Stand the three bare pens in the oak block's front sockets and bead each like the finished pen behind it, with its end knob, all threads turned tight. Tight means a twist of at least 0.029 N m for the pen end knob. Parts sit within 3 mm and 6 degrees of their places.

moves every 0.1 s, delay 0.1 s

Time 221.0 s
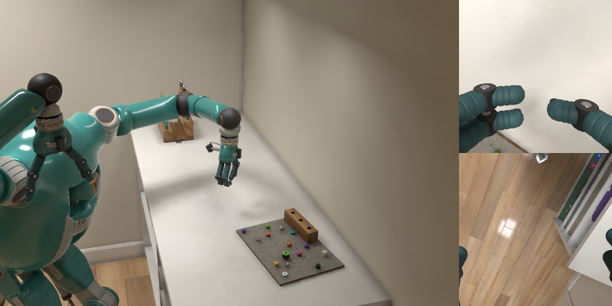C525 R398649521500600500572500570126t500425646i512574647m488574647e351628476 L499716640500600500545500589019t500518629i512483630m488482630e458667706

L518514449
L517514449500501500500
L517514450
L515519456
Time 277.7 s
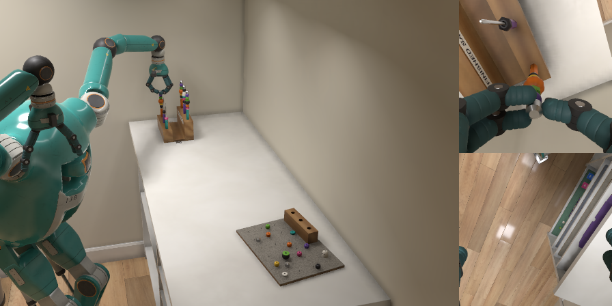C525 R383649557500600500571500570126t500425646i512574647m488574647e336628512 L418700828500600500403500523005t500514630i512493631m488490630e374632768

Lm500504499
L500500500500504500500i500502499
L500500501500524500500t500497499e496506503
L500500502500546500500m500504498
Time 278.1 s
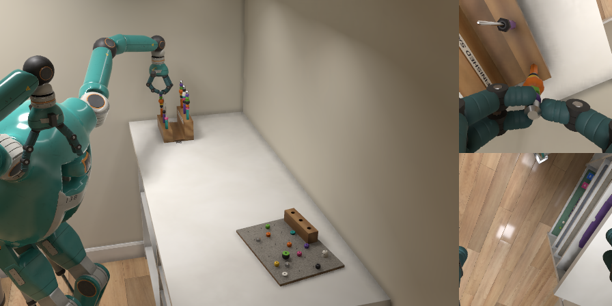C525 R383649557500600500571500570126t500425646i512574647m488574647e336628512 L418700828500600500405500530003t500512629i512492630m488491630e374632768

L501500502500556500500i500502499
L501500501501558500500t500496498e497508504
L502500501501558500500i500503499m500505498
L501500501500558500500
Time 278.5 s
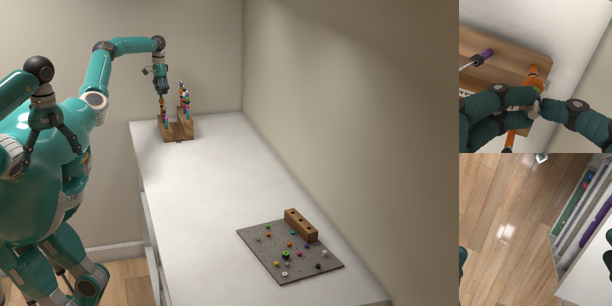C525 R383649557500600500571500570126t500425646i512574647m488574647e336628512 L419700828500600500458500591002t500511629i512493630m488491630e372636770

L502500500500558500500t500496498e498508503
L502501499500559500500t500495498m500505498
L501500499500558500500
L501500499500558500500e497507502
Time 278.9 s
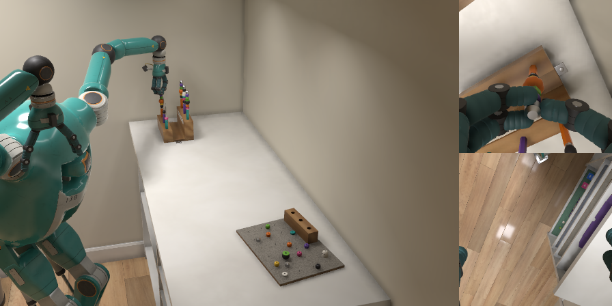C525 R383649557500600500571500570126t500425646i512574647m488574647e336628512 L420701828500600500543500590001t500511629i512493630m488491630e372639771

L501500499500558499500
L501500499500558499500
L500500498501559500500
L500500497501559500500e495507502
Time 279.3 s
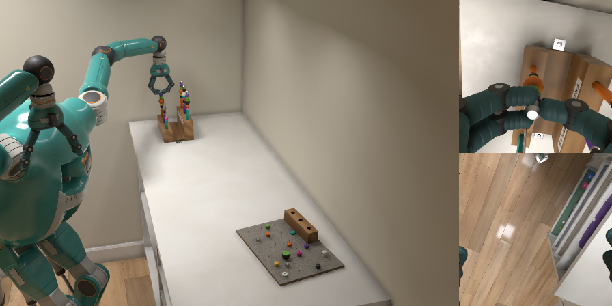C525 R383649557500600500571500570126t500425646i512574647m488574647e336628512 L420700828500600500597500525001t500511629i512493630m488491630e370641772

L500501498500558500500
L500501498500558500500
L499500498500559500500
L498500499500559500500m500506497e495507502
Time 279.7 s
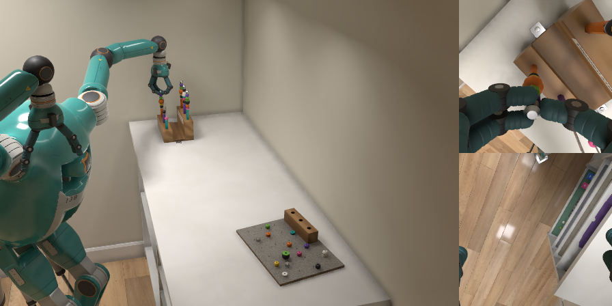C525 R383649557500600500571500570126t500425646i512574647m488574647e336628512 L420701827500600500581500441001t500511629i512493630m488492630e369644773

L498501499500558499500
L497501500500558499500
L497500500500559500500
L498500500500555500500e499506501
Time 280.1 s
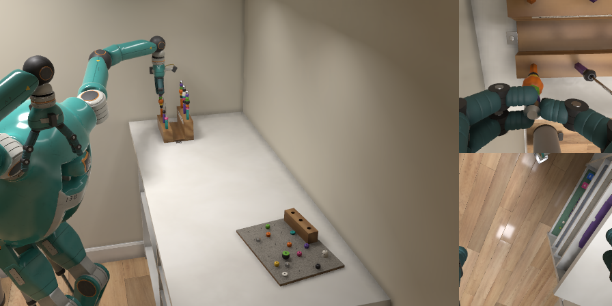C525 R383649557500600500571500570126t500425646i512574647m488574647e336627512 L419701826500600500506500400001t500511629i512493630m488492630e367646773

L499501500500534500500t500495497i500503498m500504498
L499500500500512500500
hold
hold
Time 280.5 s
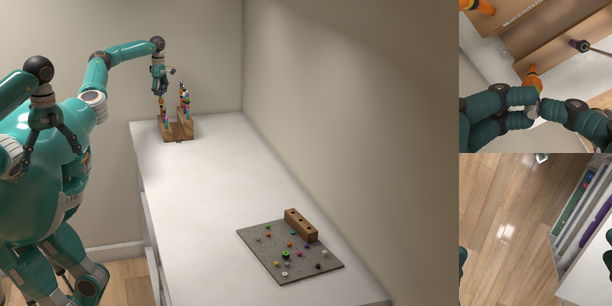C525 R383649557500600500571500570126t500425646i512574647m488574647e336628512 L419700826500600500465500406001t500511629i512494630m488492630e366647773

hold
Lt500498498i500500499m500501499
Lt500502499i500495500m500496500
Lt500505500i500492500m500493500
Lt500506501i500492501
Li500493501m500494501
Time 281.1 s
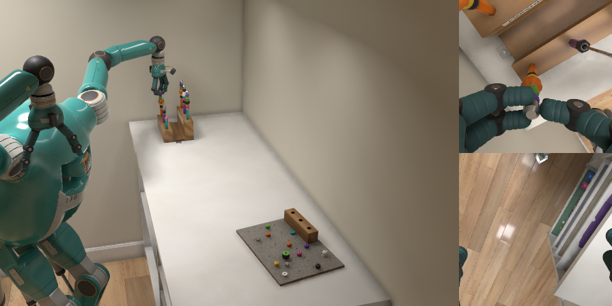C525 R383649557500600500571500570126t500425646i512574647m488574647e336628512 L419700826500600500465500406007t500513629i512490630m488488630e366647773

Lt500502500i500495501
Li500496501
L501500500500496500500t500503500i500496500m500497500
L501500500500477500500i500498500
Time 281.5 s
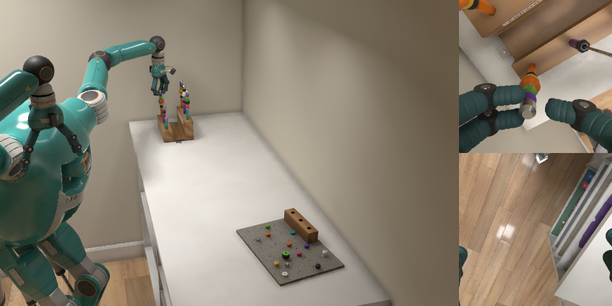C525 R383649557500600500571500570126t500425646i512574647m488574647e336628512 L419700826500600500465500406017t500517629i512483631m488483631e366647773

L502500500500456500500
L502500500500446500500e502497500
L502500501500444500500t500501500
L502500501500444500500
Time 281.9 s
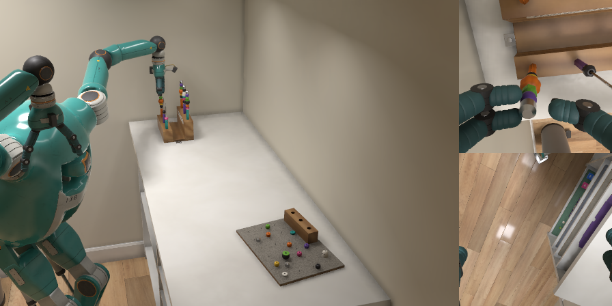C525 R383649557500600500571500570126t500425646i512574647m488574647e336628512 L420700826500600500519500402022t500520629i512481631m488481631e367646773

L502500501500444501500e504496499
L501500501500444501500
L501500502500444500500
L501500502500444500500e503497499
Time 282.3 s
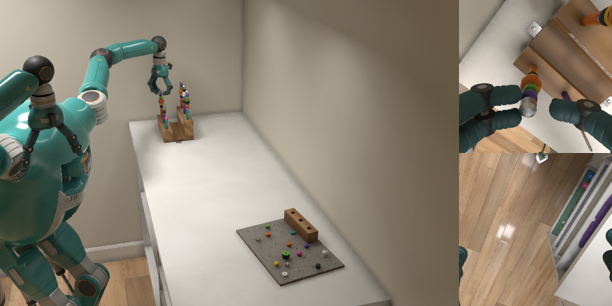C525 R383649557500600500571500570126t500425646i512574647m488574647e336628512 L420701827500600500586500449022t500520629i512481631m488481631e369644773

L501500502500445500500
L500500502500444500500
L499500502500444500500
L499500502500444500500e502496499
